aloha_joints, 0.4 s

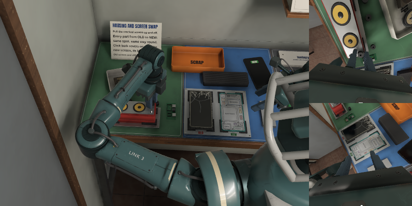R joints 123 44 -101 134 -85 52 35, 349 -29 136, 30 51 -81, 86 -51 -1, 57. L joints 98 59 -87 102 95 -98 92, 455 295 71, 0 1 -100, 74 -67 0, 21. Torso joints 286. Base. Camera -308 417 1010, 62 -11 -77, -17 -98 0
[1.703, 1.026, -1.522, 1.779, 1.665, -1.717, 1.598, 0.19, 2.143, 0.772, -1.766, 2.347, -1.475, 0.900, 0.615, 0.52, 0.286, 0.000, 0.000, 0.000]

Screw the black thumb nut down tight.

[1.697, 1.030, -1.520, 1.781, 1.663, -1.710, 2.503, 0.19, 2.140, 0.772, -1.771, 2.350, -1.485, 0.896, 0.620, 0.52, 0.288, 0.000, 0.000, 0.000]
